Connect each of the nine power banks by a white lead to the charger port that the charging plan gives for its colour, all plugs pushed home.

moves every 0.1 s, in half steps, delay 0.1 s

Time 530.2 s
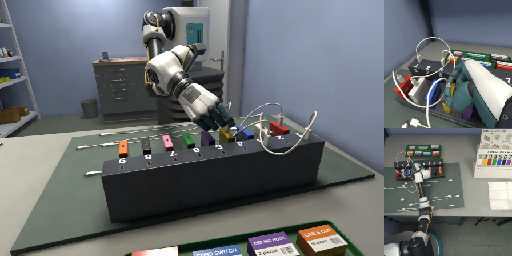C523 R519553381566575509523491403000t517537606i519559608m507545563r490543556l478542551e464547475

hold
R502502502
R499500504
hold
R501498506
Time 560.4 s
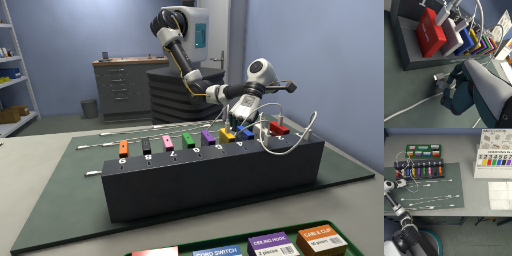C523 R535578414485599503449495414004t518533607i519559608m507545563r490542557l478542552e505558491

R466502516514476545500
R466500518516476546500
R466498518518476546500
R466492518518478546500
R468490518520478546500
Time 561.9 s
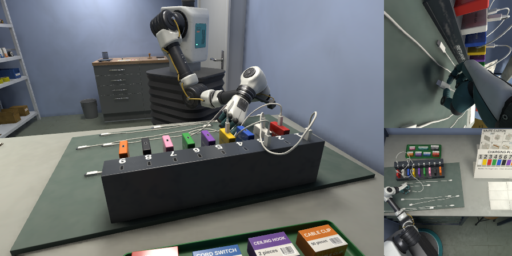C523 R522580424449586506490501400004t518533607i519559608m507545562r490543556l478542551e498565500

R515504509494500454500
R509506506495500460500
R504508503495500471500
R502504502496500479500
R500502502498500487500
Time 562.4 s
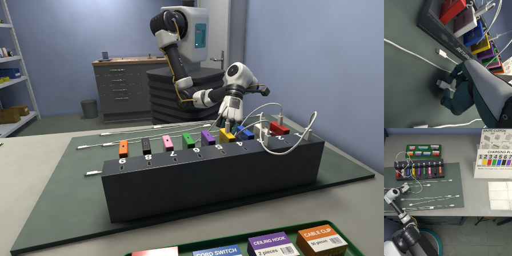C523 R525583424477597502491500400004t518533607i519559608m507545562r490543556l478542551e491568503

hold
hold
hold
Rt500504498i500496498
Rt501500500i500499500
Rt500498500i500502500
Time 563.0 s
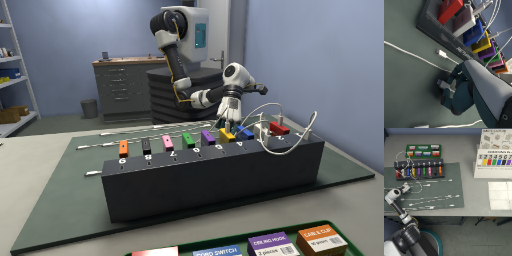C523 R525583424479598502491500400004t518533607i518559608m507545562r490543556l478542551e490568503

Rt500495500i500505500
Rt500494501i500507500m500500501r500500501
Rt499497500i499505500m500499505r500498504l500499504
Rm500499506r500499504l500499503
Rm500500506r500498507l501497504
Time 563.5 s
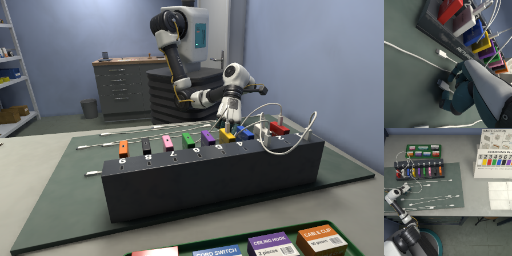C523 R525583424479598502491500400012t517527607i518566608m507544566r490541559l478541554e490568503

Rm499500506l501499504
Rm499500505r500499505l501499504
Rm500499505r500500502
Rr500500502l500500502
hold
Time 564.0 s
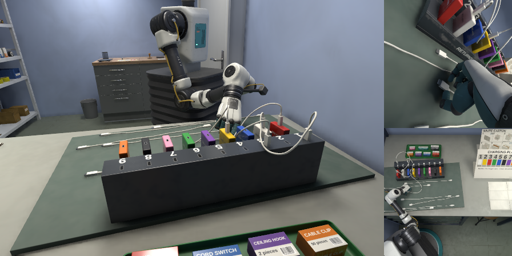C523 R525583424479598502491500400012t517528607i518566608m506543574r490540566l479539559e490568503

R499494504
R499482504
R500470502498500498500
R500460500498500489500
R498454502498502479500
R498456502498502477500
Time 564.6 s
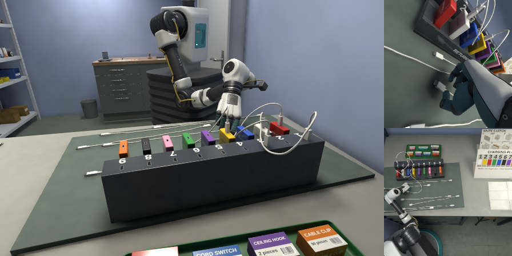C523 R525578424484599501491500400012t517528607i518566608m507543574r490540566l479539559e489568501

R497460504498500477500
R499468504499498484500
R499476506498498487500
R501486504
hold
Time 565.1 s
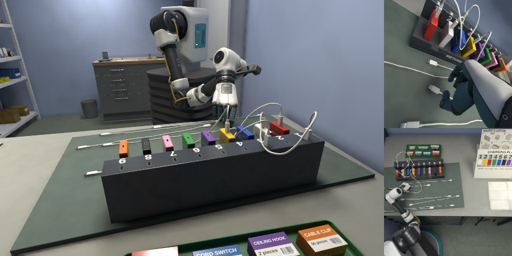C523 R525570424499600500491499400012t517528607i518566608m507543574r490540566l479539559e486568498

hold
hold
hold
R500502502500500492500
R498508502499500484500
R498514502498500477500
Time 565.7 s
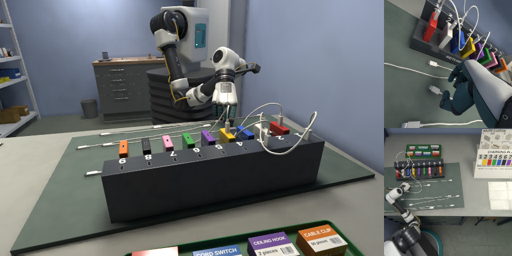C523 R526571424503600500491500400012t517528607i518566608m507543574r490540566l479539559e483569498

R497516504497498473500
R497520504496498467500
R498524502494498464500
R498526502495498462500
R499526504497498463500
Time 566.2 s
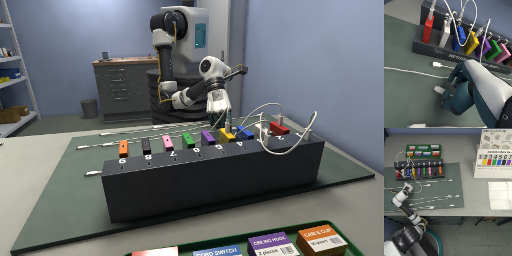C523 R526576424529596496492499400012t517528607i518566608m507543574r490540566l479539559e462571500

R499526504498498469500
R499526504498500479500
R502522502498500489500
R502518502
R502512500
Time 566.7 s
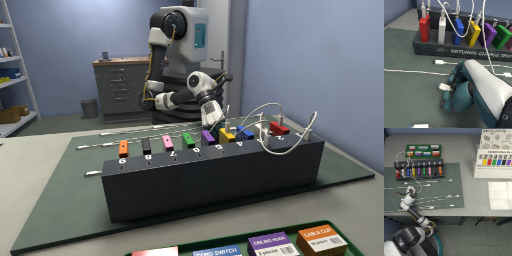C523 R527583424547588495493498400012t517528607i518566608m507543574r490540566l479539559e450570503

R502508500500500500500
R502502500
hold
R500498502
Rt500501500
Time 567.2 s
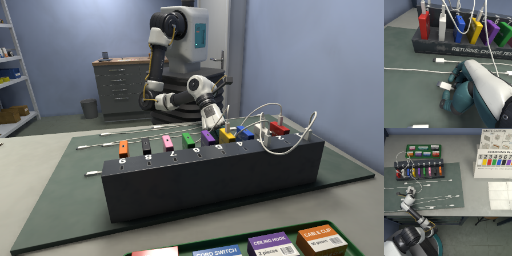C523 R527585424547588495493498400012t517528607i518566608m507543574r490540566l479539559e450570503

hold
hold
hold
R504498501
hold
hold
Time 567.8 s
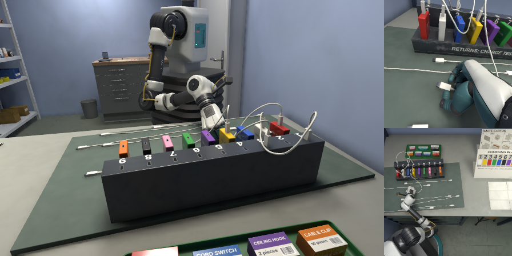C523 R527585424547588495493498400011t517528607i518566608m507543574r490540566l479539559e450570503

hold
Rt500501499i500498499
R502496502t501505498i501494497m500500498r500500498l500500499
Rt501509497i501491496m500500497r500500497l501500497
Rt501510496i502490496m500500497
Rt499497501i499503502m500500502r500500501l500500501
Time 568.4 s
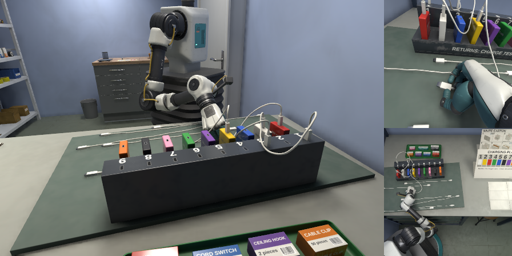C523 R527585424547588495493498400004t518533605i518561606m507543572r490540564l479539558e450570503

Rt499496501i499504502m500500502l500500502
Ri499505502
Rt500498501i499503501m500500501r500500501l500500501
Ri500501500
Rt500504500i500495500
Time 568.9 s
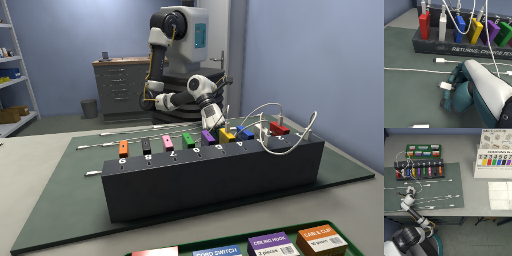C523 R527584424547588495493498400010t517529606i517565608m507543574r490540566l478539559e450570503

Rt500505500i501495500
Ri501495500
Ri501495500
Rt500499499i500498498
Rt501502498i501495497m500500497r500500498l501500498
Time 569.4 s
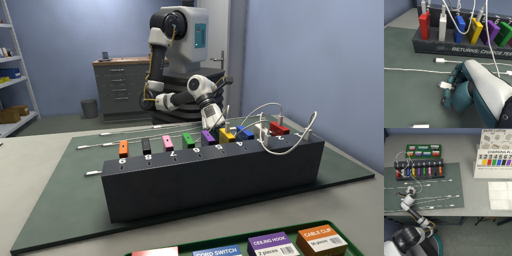C523 R527584424547588495493498400004t517533607i518560609m507543574r490540566l478539559e450570503

Rt501506496i501493495r500500497
Ri501494497m500500497l501501497
Rt500508497i501492497m500500497r500500497l501500497
Rm500500497r500500497
Rm500500497r500500497l500500498
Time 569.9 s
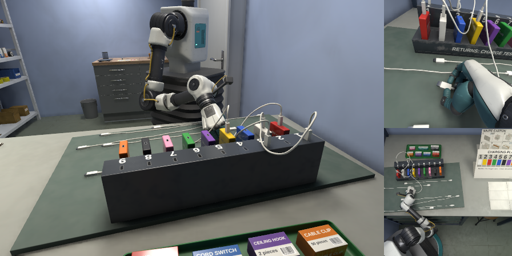C523 R527584424547588495493498400004t518533606i518560608m507543570r490540562l479539556e450570503

Rm500500497r500500497l500500498
hold
Rm500500497r500501497l500501498
hold
Rm500500497l500501498
R500494500m500501498r499501499
R500488500
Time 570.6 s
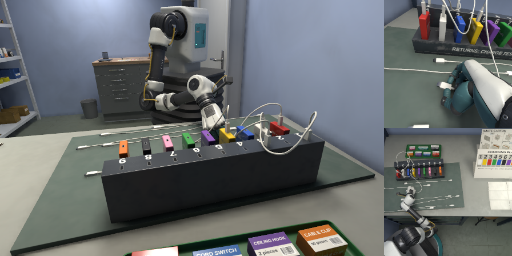C523 R527584424547588495493498400004t517533606i518560608m507544564r490541557l479541552e450570503

R502482502
R502480502m500501499r500501499l500501499
hold
hold
hold
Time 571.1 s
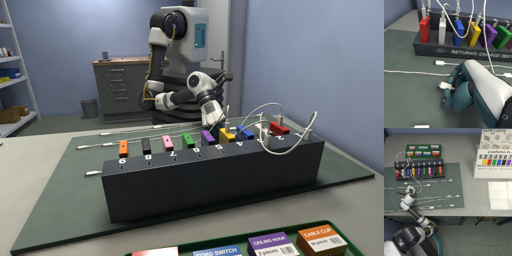C523 R527582424547588495493498400004t517533606i518560608m507545563r490542556l478542551e450570502

Rt501510495i502490494m500500501r500501500
Rt502517490i503483489r500501501l500500501
Rt503523485i505478484
Rr499500500
R502496502t503524485i504477484m500500499
Rr500500499l500500499
Rt503524484
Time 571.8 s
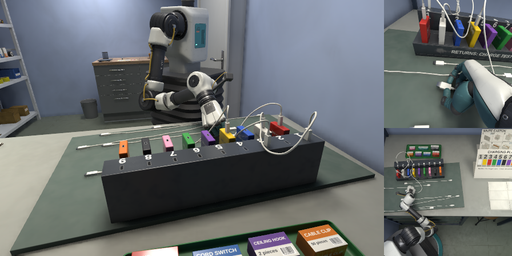C523 R527582424547588495493498400004t518533607i518559609m507545563r489543557l478542552e450570502

hold
R502498502
R502506502
R500514502
R500514502
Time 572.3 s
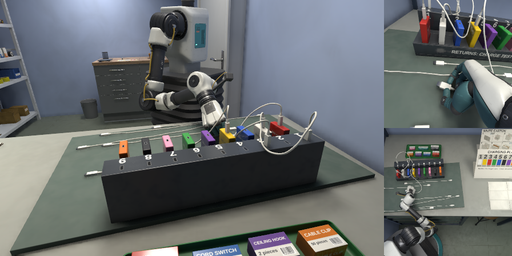C523 R527582424547588495493498400004t518533607i518559609m507545563r490543556l478542551e450570503

R502510502t502519488i504482488
Rt500507497i501493497
Rt500499500i500501500
Rt500496501i500503500
Rt500494501i499505500
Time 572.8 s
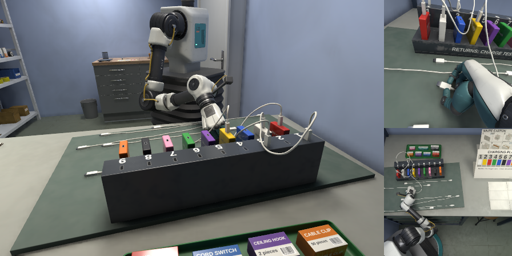C523 R527584424547588495493498400005t518533607i518560609m507545563r490543556l478542551e450570503

hold
Rt500497500
hold
R500498500i500501500
Rt500499500
